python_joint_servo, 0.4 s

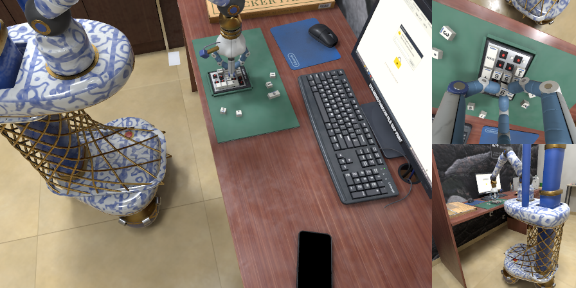R joints 11 41 12 100 -13 41 -79, 538 -17 803, 0 -1 -100, 5 100 -1, 16, tips 0 -16 132, 14 8 132, -14 8 133. Torso joints 484. Base. Camera 484 -822 1672, -1 52 -85, 100 -5 -4
arm.servo_j([0.195, 0.708, 0.215, 1.750, -0.224, 0.713, -1.383])
arm.gripper.move(0.016)
arm.move_thumb(0.000, -0.016, 0.132)
arm.move_index(0.014, 0.008, 0.132)
arm.move_middle(-0.014, 0.008, 0.133)
torso.move(0.484)
base.move(0.000, 0.000, 0.000)

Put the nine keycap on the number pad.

arm.servo_j([0.257, 0.751, 0.258, 1.711, -0.277, 0.720, -1.576])
arm.gripper.move(0.001)
arm.move_thumb(0.000, -0.012, 0.130)
arm.move_index(0.006, 0.004, 0.128)
arm.move_middle(-0.007, 0.004, 0.128)
